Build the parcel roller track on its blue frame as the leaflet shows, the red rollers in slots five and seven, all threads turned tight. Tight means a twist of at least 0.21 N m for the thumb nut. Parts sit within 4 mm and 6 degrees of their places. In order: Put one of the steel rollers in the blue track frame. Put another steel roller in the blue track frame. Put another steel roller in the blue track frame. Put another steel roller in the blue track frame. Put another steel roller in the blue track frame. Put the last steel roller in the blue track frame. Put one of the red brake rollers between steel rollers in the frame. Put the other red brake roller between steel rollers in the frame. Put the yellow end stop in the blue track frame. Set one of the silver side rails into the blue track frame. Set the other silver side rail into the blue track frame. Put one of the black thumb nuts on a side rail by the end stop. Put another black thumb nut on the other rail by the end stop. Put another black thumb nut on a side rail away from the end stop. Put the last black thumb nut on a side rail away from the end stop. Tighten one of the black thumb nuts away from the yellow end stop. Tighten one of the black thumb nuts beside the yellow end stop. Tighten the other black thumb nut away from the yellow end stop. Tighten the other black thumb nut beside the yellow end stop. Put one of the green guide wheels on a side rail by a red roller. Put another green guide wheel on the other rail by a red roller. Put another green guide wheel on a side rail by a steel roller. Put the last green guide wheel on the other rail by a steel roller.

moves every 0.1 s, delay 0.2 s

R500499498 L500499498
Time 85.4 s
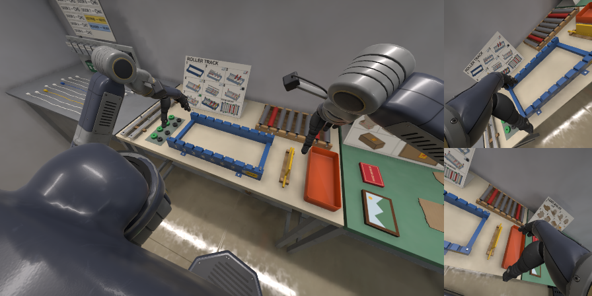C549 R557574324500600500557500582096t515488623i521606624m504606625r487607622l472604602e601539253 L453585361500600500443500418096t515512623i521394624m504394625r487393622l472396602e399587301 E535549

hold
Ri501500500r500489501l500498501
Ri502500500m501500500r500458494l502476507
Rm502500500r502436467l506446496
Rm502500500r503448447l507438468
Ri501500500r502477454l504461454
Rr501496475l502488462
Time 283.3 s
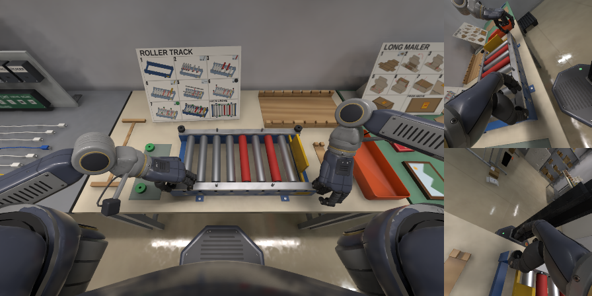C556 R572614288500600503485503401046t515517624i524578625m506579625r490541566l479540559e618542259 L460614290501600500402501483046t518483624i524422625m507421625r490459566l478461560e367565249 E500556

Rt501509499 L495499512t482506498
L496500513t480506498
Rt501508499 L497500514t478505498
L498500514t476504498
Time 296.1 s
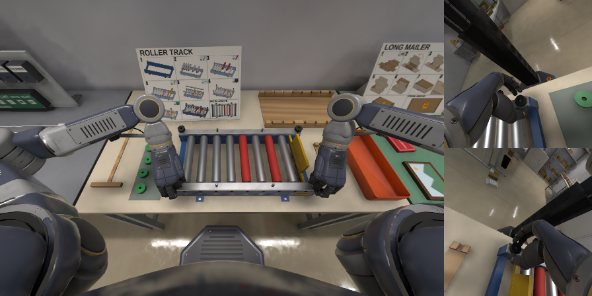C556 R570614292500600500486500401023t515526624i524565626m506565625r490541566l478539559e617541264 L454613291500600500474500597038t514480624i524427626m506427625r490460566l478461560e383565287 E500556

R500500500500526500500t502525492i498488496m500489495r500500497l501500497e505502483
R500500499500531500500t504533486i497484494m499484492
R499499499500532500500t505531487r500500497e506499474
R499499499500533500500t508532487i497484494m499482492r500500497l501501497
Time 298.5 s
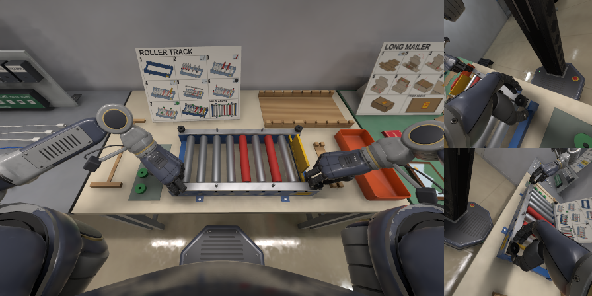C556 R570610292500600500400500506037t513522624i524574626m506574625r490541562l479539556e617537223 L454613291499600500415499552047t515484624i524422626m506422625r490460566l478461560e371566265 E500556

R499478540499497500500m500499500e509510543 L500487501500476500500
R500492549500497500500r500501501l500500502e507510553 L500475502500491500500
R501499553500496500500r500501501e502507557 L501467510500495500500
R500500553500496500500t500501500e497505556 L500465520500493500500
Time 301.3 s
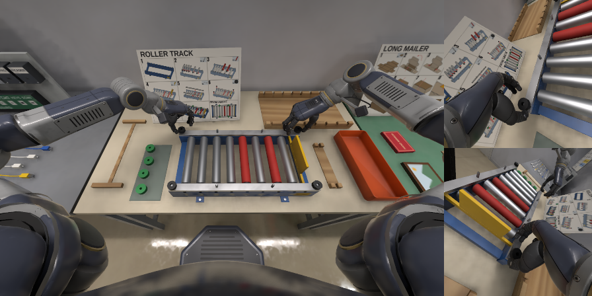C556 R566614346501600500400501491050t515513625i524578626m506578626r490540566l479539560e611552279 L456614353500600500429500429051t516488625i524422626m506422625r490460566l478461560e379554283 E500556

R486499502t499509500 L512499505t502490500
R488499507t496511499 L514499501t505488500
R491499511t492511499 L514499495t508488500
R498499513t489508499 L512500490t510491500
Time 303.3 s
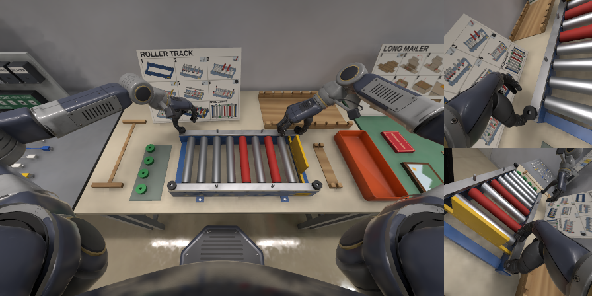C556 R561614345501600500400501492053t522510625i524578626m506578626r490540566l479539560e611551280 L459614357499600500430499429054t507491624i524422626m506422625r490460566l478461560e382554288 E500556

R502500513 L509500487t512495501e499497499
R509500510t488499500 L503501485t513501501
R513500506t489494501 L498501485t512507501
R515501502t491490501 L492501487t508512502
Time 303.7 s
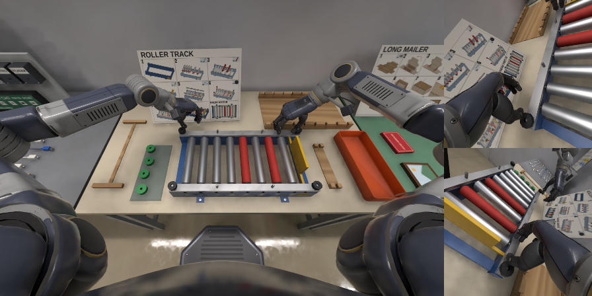C556 R559615349500600500400500492039t521524623i524578626m506578626r490540566l479539560e609552283 L463614355500600500429500429037t508474623i524422626m506422625r490460566l478461560e384553289 E500556

R515501497t496487502 L488501491t503514502
R513500492t501486502 L486501497t498515502
R508500489t504488501 L487500502t495513501
R502500487t507492501 L489500507t493510500
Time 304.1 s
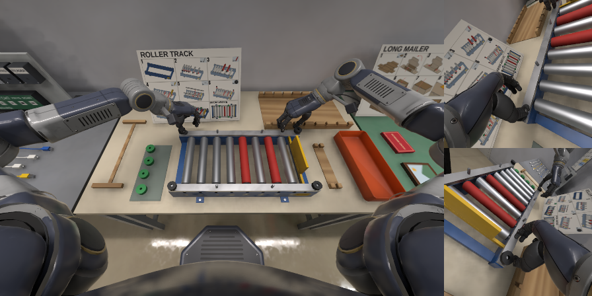C556 R563615350500600500400500491041t508522623i524578626m506578626r490540566l479539560e609553283 L461614351500600500429500429041t524478624i524422626m506422625r490460566l478461560e380553285 E500556

R497500487t509497501 L492500510t492505500
R493500490t509501501 L498499512t491500499e504501507
R490499493t507505500 L503499512t491496499e507499510
R488499497t505508500 L508499509t494492499
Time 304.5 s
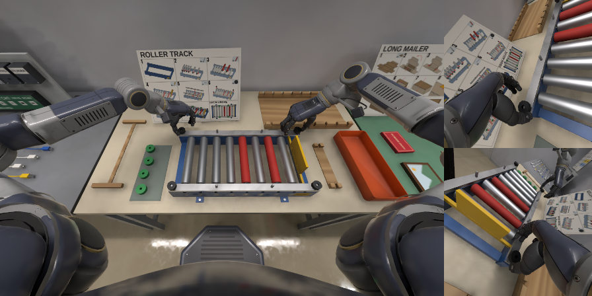C556 R565615346500600500400500491056t510507624i524578626m506578626r490540566l479539560e611553279 L457615353499600500430499429056t521493625i524422626m506422625r490460566l478461560e379555284 E500556

R487499502t503510500 L511499505t496489500
R488499507t500512500 L513499501t501487500
R491499510t495513499 L514499496t505487501
R497500512t493510499e492498512 L512499491t509487501
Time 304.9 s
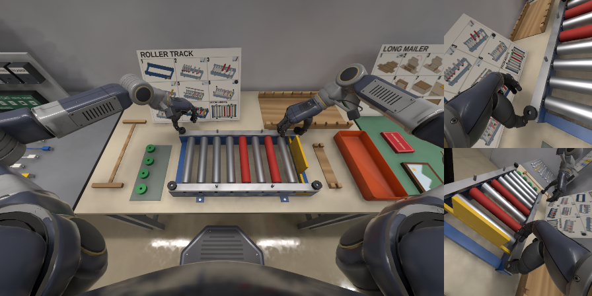C556 R561615345501600500400501492056t522507625i524578626m506578626r490540566l479539560e611553279 L459615357499600500430499429057t508494623i524422626m506422625r490460566l478461560e382554288 E500556

R503500513t491506499e492498512 L509499487t512492501
R509500510t489500500e494501508 L504500484t515497501e496497496
R513500506t489495501 L499500484t514504501e493496492
R515500502t490491501 L493501487t509510502e493498491
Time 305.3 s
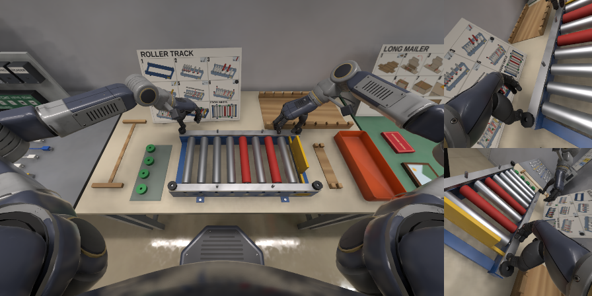C556 R559614349500600499400500492039t522524623i524578626m506578626r490540566l479539560e609552283 L463614355500600500429500429038t507475623i524422626m506422625r490460566l478461560e384553289 E500556

R515501497t495487502 L488502491t504513502
R513501492t500485502 L486501497t500514502
R509501489t505486501 L487500503t496513501
R503500487t508490501 L489500506t494510500
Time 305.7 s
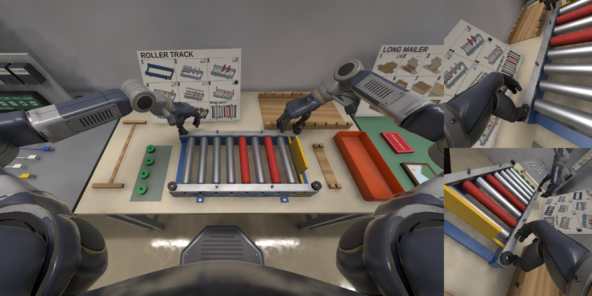C556 R563615351500600500400500491039t507524623i524578626m506578626r490540566l479539560e609553284 L461615351500600500429500429039t524476624i524422626m506422625r490460566l478461560e381553285 E500556

R498499487t510495501 L492500509t493506500
R492499490t509501501 L497500512t491502500
R489500493t507504500 L502500512t490497500
R488500498t504506500 L507499510t489491500
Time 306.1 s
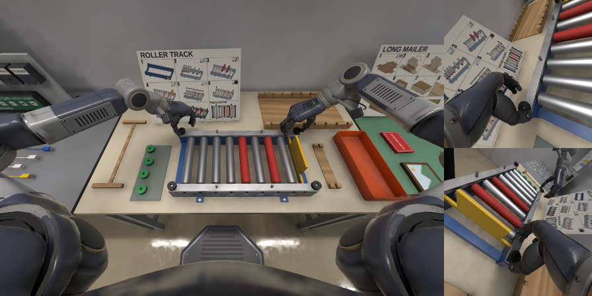C556 R565615346500600500400500491056t511507624i524578626m506578626r490540566l479539560e611553280 L457615353500600500430500429055t524492625i524422626m506422625r490460566l478461560e379554284 E500556

R487500502t502509500 L511499507t491487499
R489500507t499510500 L514499502t496484499e507497510
R492499510t495512499 L514499496t502484500e505496507
R497499512t493510499 L512499491t507486500e502497503
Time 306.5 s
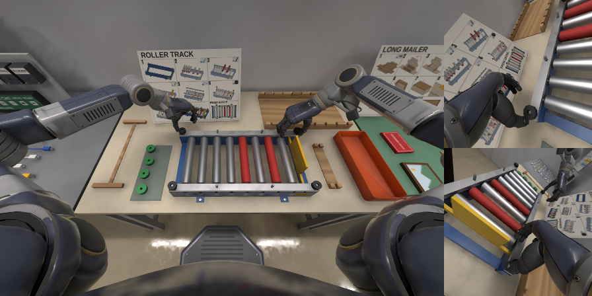C556 R561615345501600500400501492057t522506625i524578626m506578626r490540566l479539560e611554280 L459616357499600500430499429059t509496624i524422626m506422625r490460566l478461560e383555288 E500556

R503500513t488506499 L508500487t511491501e498497498
R509501511t488500500 L503500485t512497501e497497496
R513501507t488494501 L498500485t512504502e495497493
R515501501t491490501e499498502 L493501487t509510502
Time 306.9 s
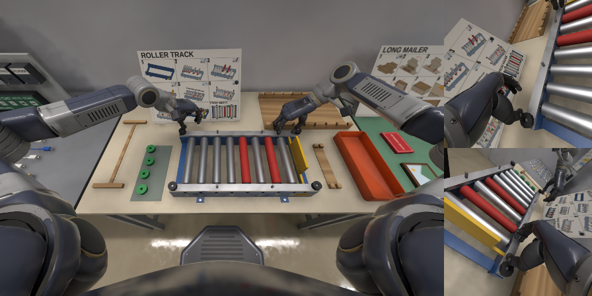C556 R559615349500600500400500492039t522524623i524578626m506578626r490540566l479539560e609554283 L463615355500600500429500429038t507475622i524422626m506422625r490460566l478461560e384554289 E500556

R515500496t495488502 L489501491t506514502
R513500492t501487502 L486501496t501517502
R508500489t504489501 L485502501t496517502
R502500487t508492501 L488501506t493515501
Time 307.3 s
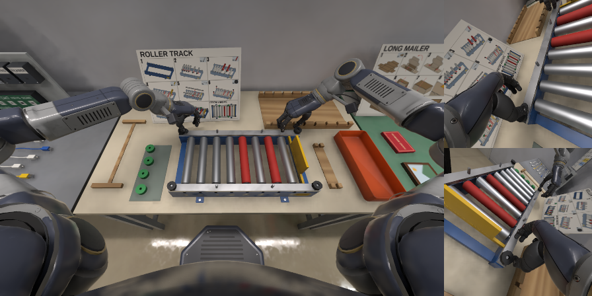C556 R563615350500600500400500491041t508522623i524578626m506578626r490540566l479539560e608553283 L461614351500600500429500429036t523473623i524422626m506422625r490460566l478461560e381551285 E500556

R497500487t510497501 L491501511t492510500
R493500490t510501501 L497500512t491503500
R490499493t508505501 L502499511t490497500
R487499497t506508500 L508499509t491493500
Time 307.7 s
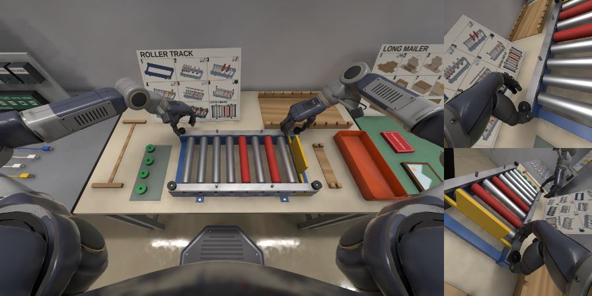C556 R565615346500600500400500491056t510507624i524578626m506578626r490540566l479539560e611553279 L457615353500600500430499429057t522494625i524422626m506422625r490460566l478461560e380553285 E500556

R487500501t503511500 L511499506t494489500
R489500506t500512500e494500510 L513499501t499486500
R492499510t496513499e492498513 L513500496t504485500
R498499513t493509499 L512500491t508486500
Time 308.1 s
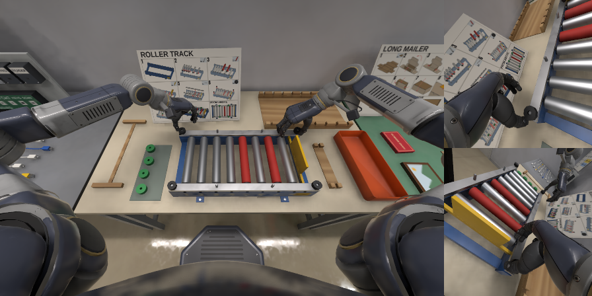C556 R561615345501600500400501492056t522507625i524578626m506578626r490540566l479539560e611553280 L459615358499600500430499429059t508496624i524422626m506422625r490460566l478461560e383554288 E500556

R503500513 L510500487t512489500
R509500510t489499500 L505500484t515494501
R513500506t490495501 L502500482t517497502
R515500500t492492501 L499500483t518502502
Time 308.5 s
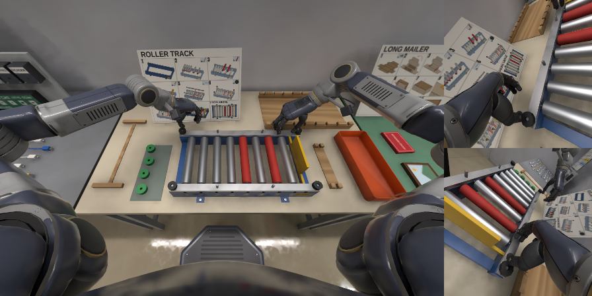C556 R559615349500600499400500492039t521524623i524578626m506578626r490540566l479539560e609553283 L462615356499600501429500429043t501480622i524422626m506422625r490460566l478461560e384553289 E500556

R516500495t496490501 L496500484t520508503
R513499491t500491501 L494500487t522513504
R509499488t503490501 L493500491t523520505e496501495
R504499489t506492501 L495500491t524525504e499498498
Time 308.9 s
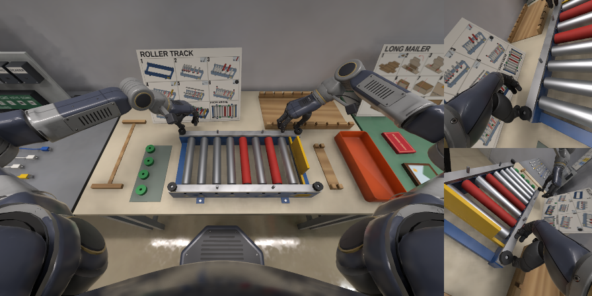C556 R564615350500600500400500491042t509521623i524578626m506578626r490540566l479539560e609554282 L460615352499600501429500430029t503466620i524422626m506422625r490460566l478461560e381553284 E500556

Rt508496500 Lt525530503
Rt506499500 Lt525533502
R500498498t505502500 Lt526534501
Rt504504500 Lt526524499
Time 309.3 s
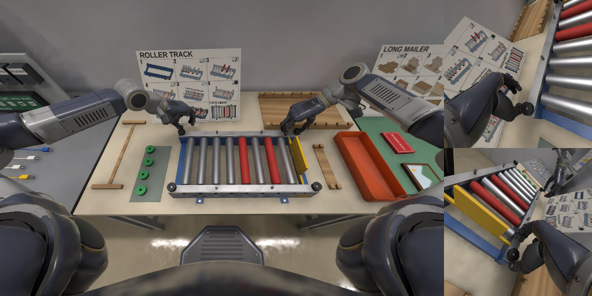C556 R566616347500600500400500491053t512510624i524578626m506578626r490540566l479539560e611554279 L457615353499600502429501430030t508467621i524422626m506422625r490460566l478461560e379553282 E500556

Rt503506500 L502499500t499500500
Rt502506500 L499495517t487488502
Rt501506500 L497491526t485485502
Rt500506500 L496488508t491488501
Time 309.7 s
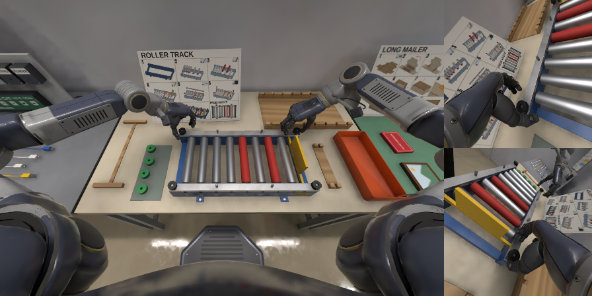C556 R566616348500600500400500491052t516511624i524578626m506578626r490540566l479539560e610554281 L457615352499600500429500429064t533501623i524422626m506422625r490460566l478461560e379553284 E500556

Rt499507500 L496486486t492483500
L494494473t495493499e488492482
Rt498507500 L494501474t497498499e490496484
Rt497507500 L496510484t499501500e495503492
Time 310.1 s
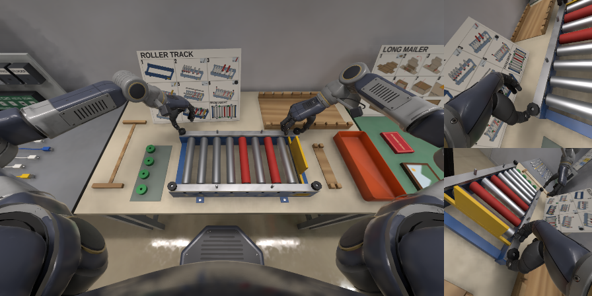C556 R566616348500600500400500492051t518512624i524578626m506578626r490540566l479539560e610554281 L456611354500600500429499429049t518486625i524422626m506422625r490460566l478461560e380553284 E500556

Rt498507499 L499516494e499508499
Rt498508499 L500512499e501507502
Rt497508499 Le501502502
Rt497508499
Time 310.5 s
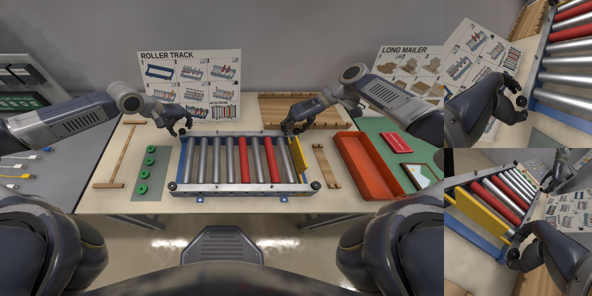C556 R566616348501600500400501492050t516513625i524578626m506578626r490540566l479539560e610554281 L454615348500600500430500429047t515484624i524422626m506422625r490460566l478461560e377553280 E500556

Rt497508499
hold
Rt497509499
hold
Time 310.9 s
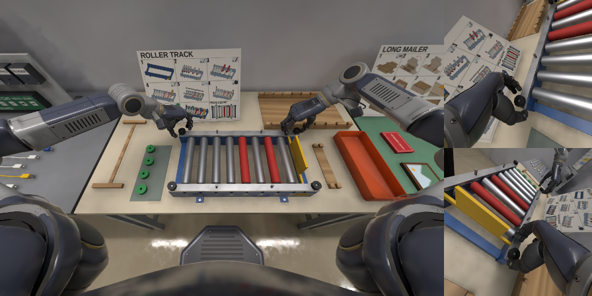C556 R566616348501600500400501492049t516514624i524578626m506578626r490540566l479539560e610554281 L455616348500600500429500429048t515485624i524422626m506422625r490460566l478461560e377553280 E500556

L498500499
Rt496509499
hold
Rt496510499
hold
L503499503
L508499510
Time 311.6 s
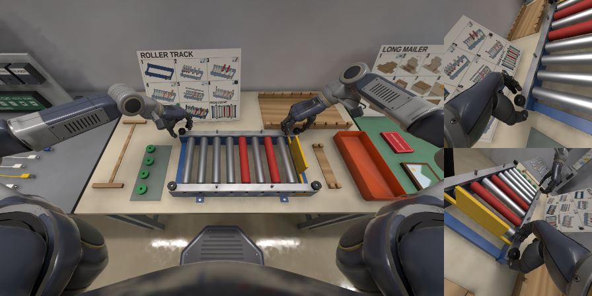C556 R566616348501600500400501492049t515514624i524578626m506578626r490540566l479539560e610554281 L454616348500600500429500429048t515485624i524422626m506422625r490460566l478461560e376553280 E500556

L508500511
Rt497510499 L504500506
L501500501501500499500
Lt500495500
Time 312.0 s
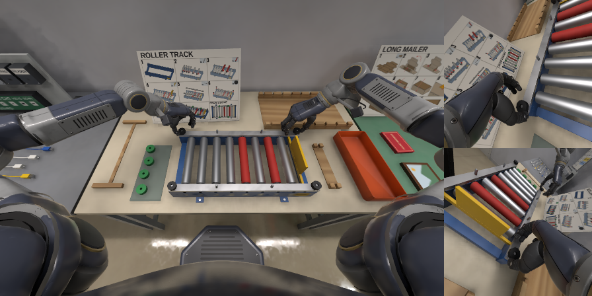C556 R566616348501600500400501492048t515515624i524578626m506578626r490540566l479539560e610554281 L457616351499600500429499429051t515488624i524422626m506422625r490460566l478461560e379554283 E500556

L499500500t500494500
R496499499t497511499 L499500501t500493500
R495499497 L498500504t500492500
R494499495 L498500505
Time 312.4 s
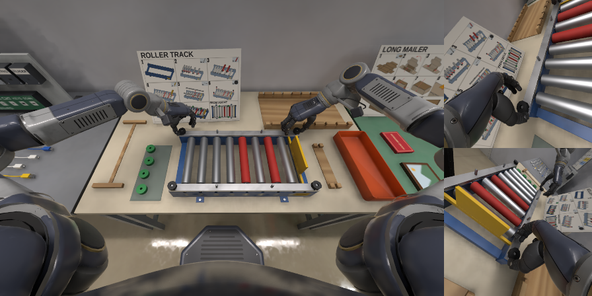C556 R567616348501600500400501492049t515514624i524578626m506578626r490540566l479539560e610554281 L457615352500600500429500429052t515489624i524422626m506422625r490460566l478461560e379554284 E500556

R493499494 L498500506t499490499
R492499494t501513499 L498500507t498488499
R491499495 L500500507t498486499
R491499495t504516498e500497500 L502500505t499485499e502502504
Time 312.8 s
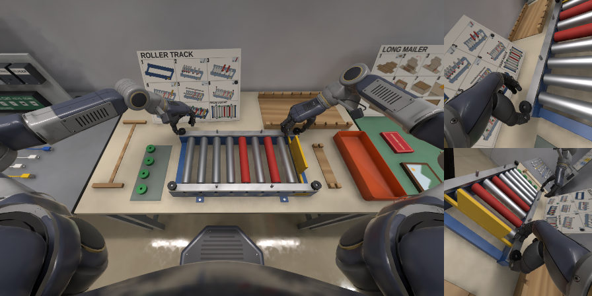C556 R566616346501600500400501492052t510511624i524578626m506578626r490540566l479539560e611554279 L456616354500600500429500429054t515491624i524422626m506422625r490460566l478461560e379555285 E500556

R490499495t505518498 L503499505t502484499e504499506
R489499495t505520498 L504498504t504485499
R489499497t505522498 L505499503t506486499
R488499499t504524497 L506499501
